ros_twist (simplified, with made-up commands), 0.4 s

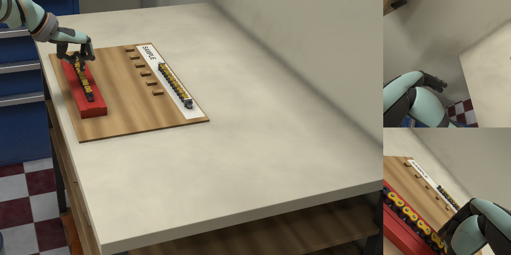R 362 -440 895, 15 -6 -99, 91 -39 16, 0, tips 18 37 68, 14 40 105, 5 37 62. L 465 -56 1175, 0 0 -100, -100 0 0, 81, tips 13 10 103, 18 -89 104, 3 -90 105. Camera -212 -1378 1426, 59 60 -54, 73 -69 4

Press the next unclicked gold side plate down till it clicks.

right_twist: {linear: {x: -0.005, y: -0.013, z: -0.011}, angular: {x: 0.00, y: 0.00, z: 0.00}}
right_gripper: {position: 0.000}
right_thumb: {thumb_x: 0.000, thumb_y: 0.000, thumb_z: 0.000}
right_index: {index_x: 0.000, index_y: 0.000, index_z: 0.000}
right_middle: {middle_x: 0.000, middle_y: 0.000, middle_z: 0.000}
left_twist: {linear: {x: 0.000, y: 0.000, z: 0.000}, angular: {x: 0.00, y: 0.00, z: 0.00}}
left_gripper: {position: 0.081}
left_thumb: {thumb_x: 0.000, thumb_y: 0.000, thumb_z: 0.000}
left_index: {index_x: 0.000, index_y: 0.000, index_z: 0.000}
left_middle: {middle_x: 0.000, middle_y: 0.000, middle_z: 0.000}
